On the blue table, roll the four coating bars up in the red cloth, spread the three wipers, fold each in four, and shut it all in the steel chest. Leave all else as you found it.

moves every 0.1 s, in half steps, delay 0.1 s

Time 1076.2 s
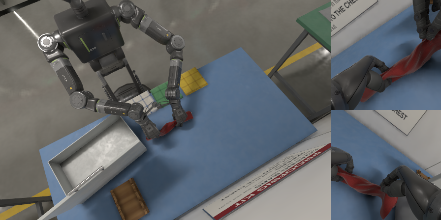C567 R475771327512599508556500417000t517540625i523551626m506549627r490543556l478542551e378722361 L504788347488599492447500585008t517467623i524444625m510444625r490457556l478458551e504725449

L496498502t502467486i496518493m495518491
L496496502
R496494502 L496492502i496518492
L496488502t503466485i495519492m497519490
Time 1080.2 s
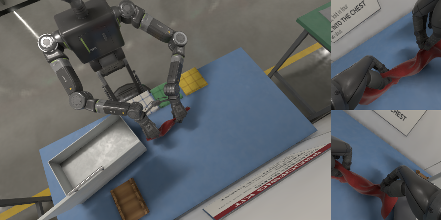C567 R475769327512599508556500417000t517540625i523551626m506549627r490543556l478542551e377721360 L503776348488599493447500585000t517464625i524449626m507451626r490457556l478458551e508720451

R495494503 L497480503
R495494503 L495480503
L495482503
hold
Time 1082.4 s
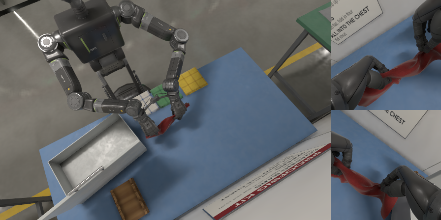C567 R474762329511599508556500417000t517540625i523551626m506549627r490543556l478542551e375719358 L502767350488599492446500584000t517464625i524449626m507451626r490457556l478458551e510717453

R495470509500498500500 L494468510
R492468509 L492466512500498500500
R492468512500498500500 L492464512
R494466513 L491464513500498500500
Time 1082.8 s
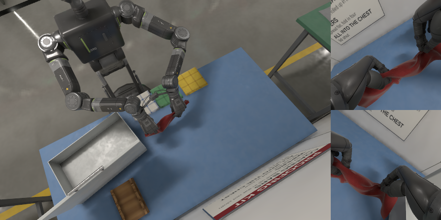C567 R473756331511599508557500418000t517540625i523551626m506549627r490543556l478542551e374717357 L501761352488599492445500584000t517464625i524449626m507451626r490457556l478458551e511715455

R493466515500498500500 L491462516
R490464515500496500500 L490460518500498500500e508480507
R490464515 L489460519e508480507
R490464515500498500500 L487462518502498501500e506486508
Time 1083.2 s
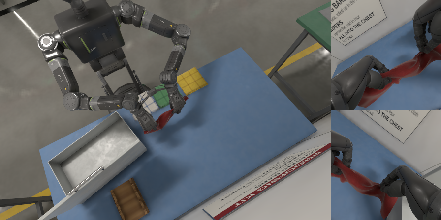C567 R472749333511599508559500419000t517540625i523551626m506549627r490543556l478542551e373714355 L500754356489599492444500583000t517464625i524449626m507451626r490457556l478458551e513711457

R490468518500498500500 L487466518500496503500e506488508
R490468518501498498500 L489466519
R490472518501498498500 L487470521500498500500
R487474518500498500500 L486470519
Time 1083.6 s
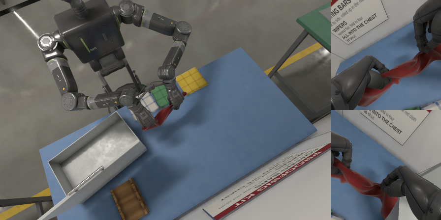C567 R471744337512599508560500420000t517540625i523551626m506549627r490543556l478542551e372713354 L498749359488599492443500582000t517464625i524449626m507451626r490457556l478458551e514709459

R487478518 L486476519
R487480518500498500500 L489478519500498500500
R487482518 L487480521
R487484518500498500500 L486478519
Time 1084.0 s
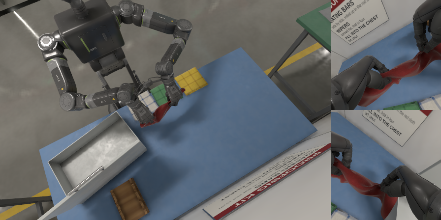C567 R469740340511599508561500420000t517540625i523551626m506549627r490543556l478542551e371712353 L496745363489599492442500581000t517463625i524449626m507451626r490457556l478458551e515708461

R489482519 L486480519499498502500
R489484519500498500500 L487480518
R491488513 L491486513
R493494505 L495490506
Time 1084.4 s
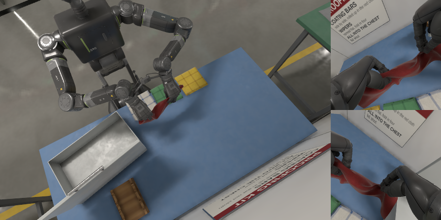C567 R467737344511599508562499421000t517540625i523551626m506549627r490543556l478542551e370711353 L494742367488599491441500581000t517463625i524449626m507451626r490457556l478458551e516707463

hold
hold
hold
hold
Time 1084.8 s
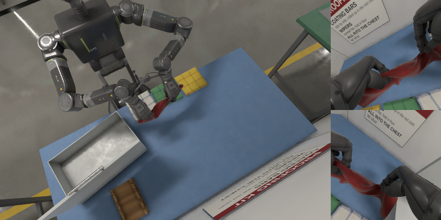C567 R467737343511599508561500421000t517540625i523551626m506549627r490543556l478542551e370711353 L494742367488599492441500581000t517463625i524449626m507451626r490457556l478458551e516707463

L496494502500500500500
hold
hold
hold
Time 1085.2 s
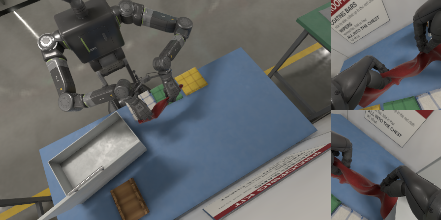C567 R467737344511599508561500421000t517540625i523551626m506549627r490543556l478542551e370711353 L494742367488599492441500581000t517463625i524449626m507451626r490457556l478458551e516707463

hold
hold
hold
B500499500
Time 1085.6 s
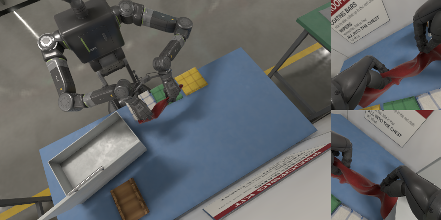C567 R467737344511599508561500421000t517540625i523551626m506549627r490543556l478542551e370711353 L494742367488599492441500581000t517463625i524449626m507451626r490457556l478458551e516707463

B500498500
B500497500
B501495500
B501494500
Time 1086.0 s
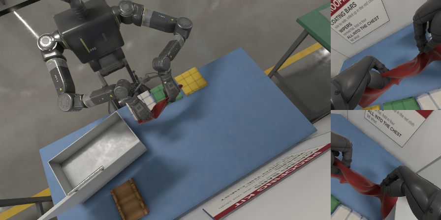C567 R466737343511599508561500421000t517540625i523551626m506549627r490543556l478542551e369711352 L493742366488599492441500581000t517463625i524449626m507451626r490457556l478458551e515707462

B501494500
B501493500
B501492500
B501491500
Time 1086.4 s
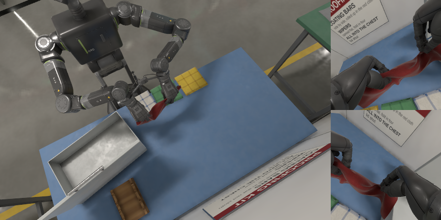C567 R464737341511599508561500421000t517540625i523551626m506549627r490543556l478542551e366711350 L491742364488599492441500581000t517463625i524449626m507451626r490457556l478458551e512707460

B501490500
B501490500
B501490500
B501489500
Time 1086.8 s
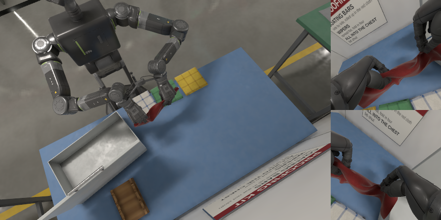C567 R460737338511599508561500421000t517540625i523551626m506549627r490543556l478542551e363711348 L487742362489599492441500581000t517463625i524449626m507451626r490457556l478458551e509707458

B501489500
B501489500
B501490500
B501490500
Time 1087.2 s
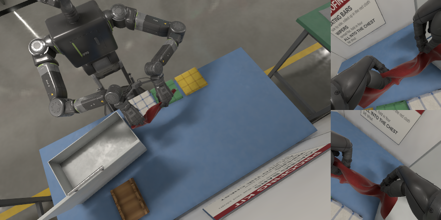C567 R456737336511599508561500421000t517540625i523551626m506549627r490543556l478542551e359711345 L483742359488599492441500581000t517463625i524449626m507451626r490457556l478458551e505707455

B501490500
B501490500
B501491500
B501492500
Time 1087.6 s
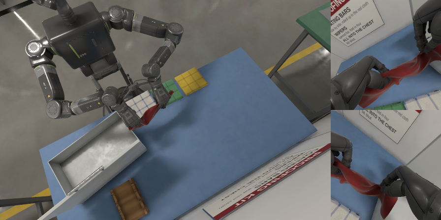C567 R453737333511599508561500421000t517540625i523551626m506549627r490543556l478542551e355711343 L480742357489599492441500581000t517463625i524449626m507451626r490457556l478458551e501707453

B501493500
B501494500
B500495500
B500496500
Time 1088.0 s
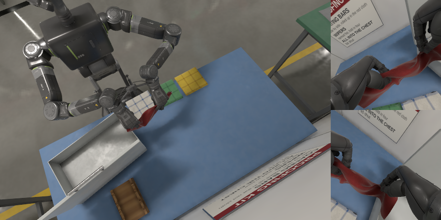C567 R451737332511599508561500421000t517540625i523551626m506549627r490543556l478542551e353711341 L478742355488599492441500581000t517463625i524449626m507451626r490457556l478458551e499707452

B500497500
hold
hold
B500499500
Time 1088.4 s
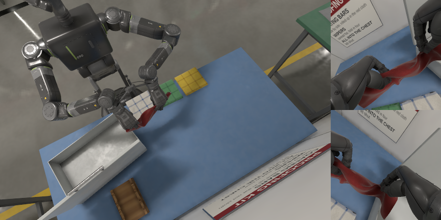C567 R450737332511599508561500421000t517540625i523551626m506549627r490543556l478542551e353711341 L477742355489599492441500581000t517463625i524449626m507451626r490457556l478458551e499707451

B501498500
B501497500
B500496500
B500495500
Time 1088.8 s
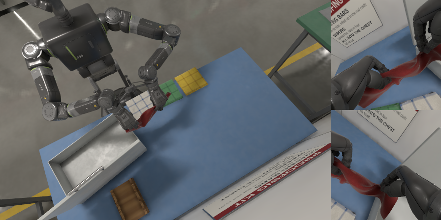C567 R449737331511599508561500421000t517540625i523551626m506549627r490543556l478542551e351711340 L476742354488599492441500581000t517463625i524449626m507451626r490457556l478458551e498707450

B501494500
B501494500
B501493500
B501492500
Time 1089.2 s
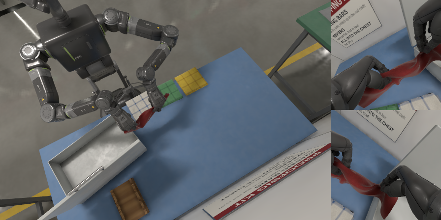C567 R447737329511599508561500421000t517540625i523551626m506549627r490543556l478542551e349711338 L474742352488599492441500581000t517463625i524449626m507451626r490457556l478458551e495707449

B501491501
B501490500
B501489500
B501489500
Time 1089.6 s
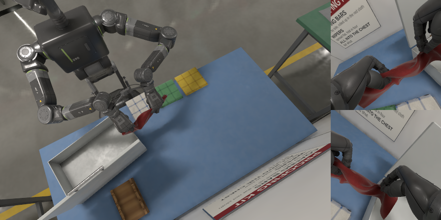C567 R443737327511599508562500421000t517540625i523551626m506549627r490543556l478542551e346711336 L470742350488599492441500581000t517463625i524449626m507451626r490457556l478458551e492707446

B501490500
B501490500
B501489500
B501489500
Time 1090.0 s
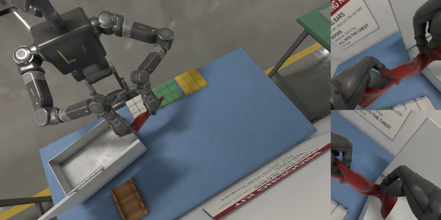C567 R440737324511599508562500421000t517540625i523551626m506549627r490543556l478542551e342711333 L467742347488599492441500581000t517463625i524449626m507451626r490457556l478458551e488707444

B501490500
B501490500
B501490500
B501491500
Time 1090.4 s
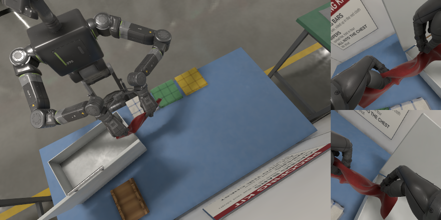C567 R436737322511599508562500421000t517540625i523551626m506549627r490543556l478542551e339711331 L463742345488599492441500581000t517463625i524449626m507451626r490457556l478458551e485707441

B501492500
B501493500
B501494500
B501495500
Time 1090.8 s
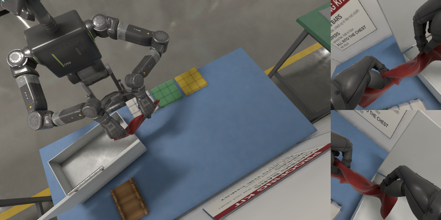C567 R434737320511599508562500421000t517540625i523551626m506549627r490543556l478542551e336711329 L460742343489599492441500581000t517463625i524449626m507451626r490457556l478458551e482707439

B501495500
B500496500
B500497500
hold
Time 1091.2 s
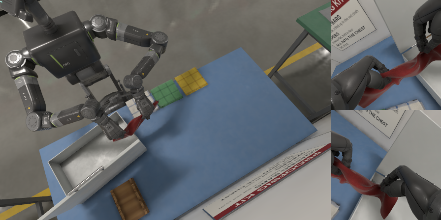C567 R432737319511599508562500421000t517540625i523551626m506549627r490543556l478542551e335711328 L459742342489599492441500581000t517463625i524449626m507451626r490457556l478458551e481707438

hold
B500499500
B500498500
B500497500
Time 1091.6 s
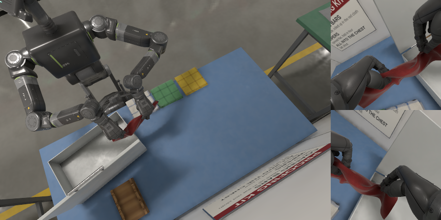C567 R432737319511599508562500421000t517540625i523551626m506549627r490543556l478542551e334711328 L459742342488599492441500581000t517463625i524449626m507451626r490457556l478458551e480707438

B501496500
B501494500
B501493500
B501492500
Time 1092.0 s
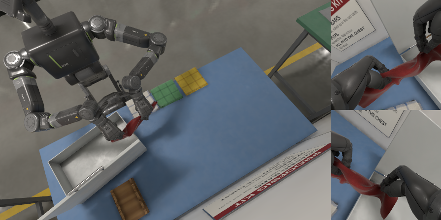C567 R430737317511599508562500421000t517540625i523551626m506549627r490543556l478542551e332711326 L457742340488599492441500581000t517463625i524449626m507451626r490457556l478458551e478707437

B501491500
B501491500
B501491500
B501490500
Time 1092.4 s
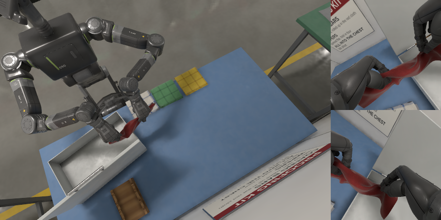C567 R427737315511599508562500421000t517540625i523551626m506549627r490543556l478542551e329711324 L453742338489599492441500581000t517463625i524449626m507451626r490457556l478458551e475707434

B501489501
B501489501
B501489500
B501490499
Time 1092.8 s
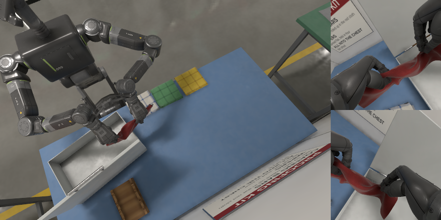C567 R423737312511599508562500421000t517540625i523551626m506549627r490543556l478542551e325711321 L450742335489599492441500581000t517463625i524449626m507451626r490457556l478458551e471707432

B501490500
B501490500
B501491500
B501492500
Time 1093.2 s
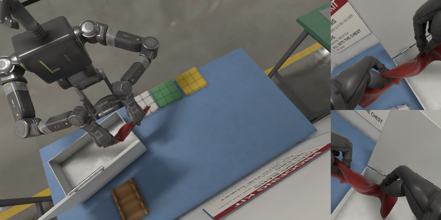C567 R419737310511599508562500421000t517540625i523551626m506549627r490543556l478542551e322711319 L446742333489599492441500581000t517463625i524449626m507451626r490457556l478458551e468707430

B501492500
B501493500
B501494500
B500495500
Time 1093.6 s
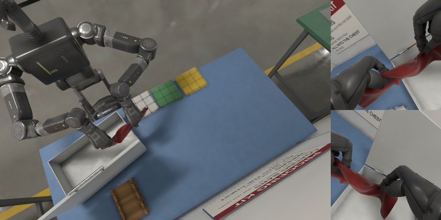C567 R417737308511599508562500421000t517540625i523551626m506549627r490543556l478542551e320711317 L444742331489599492441500581000t517463625i524449626m507451626r490457556l478458551e465707428

hold
B500498500
hold
hold
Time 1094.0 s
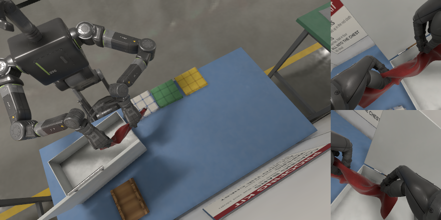C567 R416737308511599508562500421000t517540625i523551626m506549627r490543556l478542551e319711317 L443742331488599492441500581000t517463625i524449626m507451626r490457556l478458551e465707427

B501498500
B501496500
B501494500
B500493500
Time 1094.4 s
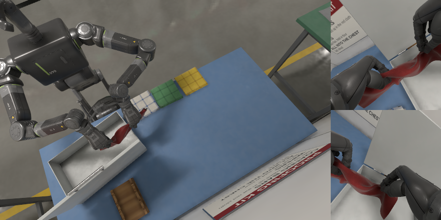C567 R415737307511599508562500421000t517540625i523551626m506549627r490543556l478542551e317711316 L442742330488599492441500581000t517463625i524449626m507451626r490457556l478458551e463707426

B501491500
B501491500
B501490500
B501490500
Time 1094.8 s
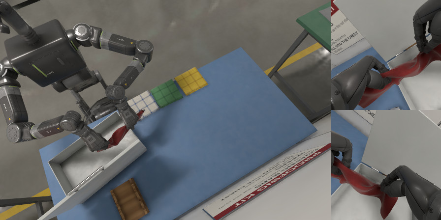C567 R412737304511599508562500421000t517540625i523551626m506549627r490543556l478542551e314711313 L438742327489599492441500581000t517463625i524449626m507451626r490457556l478458551e460707424

B501490500
B501491500
B501491500
B501492500
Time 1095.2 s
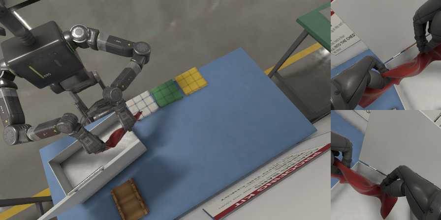C567 R408737302511599508562500421000t517540625i523551626m506549627r490543556l478542551e311711311 L435742325489599492441500581000t517463625i524449626m507451626r490457556l478458551e457707422

B501494500
B500495500
hold
hold
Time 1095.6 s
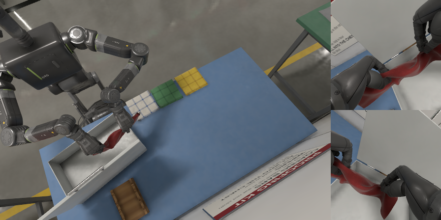C567 R407737301511599508562500421000t517540625i523551626m506549627r490543556l478542551e309711310 L433742324489599492441500581000t517463625i524449626m507451626r490457556l478458551e455707421

hold
hold
hold
hold
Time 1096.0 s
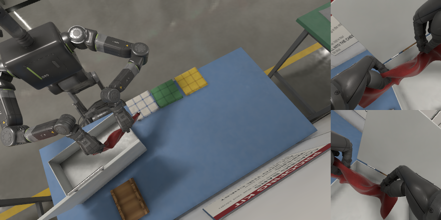C567 R407737301511599508562500421000t517540625i523551626m506549627r490543556l478542551e309711310 L434742324488599492441500581000t517463625i524449626m507451626r490457556l478458551e455707421

hold
hold
hold
hold
R482496484498500499500 L483494486498500499500
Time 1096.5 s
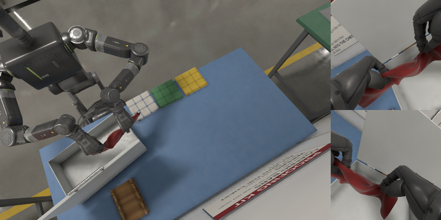C567 R407737301511599508562500421000t517540625i523551626m506549627r490543556l478542551e309711310 L433742324488599492441500581000t517463625i524449626m507451626r490457556l478458551e455707420

R466496468497500497500 L468496470497500497500
R457496458495500496500 L457496458495500496500
R459498459 L459494456495500496500
R462498459497500497500 L462494459
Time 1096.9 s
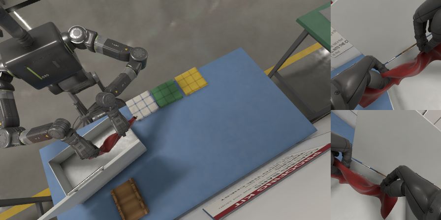C567 R400737293513599506561497421000t517540625i523550626m506549627r490543556l478542551e301712308 L427742316491599490441503581000t517463625i524449626m507451626r490457556l478458551e452709412

R465498464495500496500 L463494463496500499500
R465498464495500496500 L465496464494500498500
R465500464495500496500 L465496464495500496500
R468502464495500496500 L469498465495500496500
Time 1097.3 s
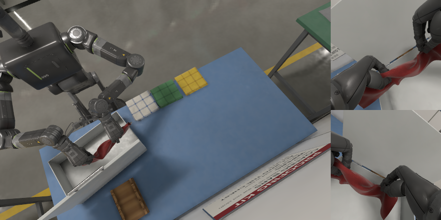C567 R393738285515599503561493421000t517540625i523550626m506549627r490543556l478542551e294714306 L420743308493599487441506581000t517463625i524449626m507451626r490457556l478458551e448710403

R470502464495500496500 L469500465495500496500e480500462
R473504466495500496500 L473502466493500496500
R475506468495500496500e471500496 L475502468493500496500
R477506472495500496500 L478504470495500496500
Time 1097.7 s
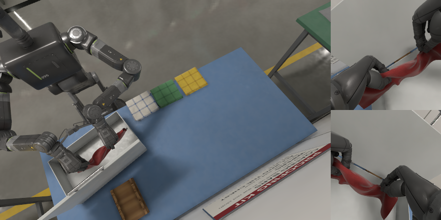C567 R388739278518598500561489422000t517540625i523550626m506549627r490543556l478542551e288715305 L415744301495599484441511580000t517463625i524449626m507451626r490457556l478458551e444711396

R478506470495500496500 L479506472495500496500
R481510473495500496500 L481508473495500496500
R484512476494500495500 L484510476494500498500
R489516480 L489512480494500498500
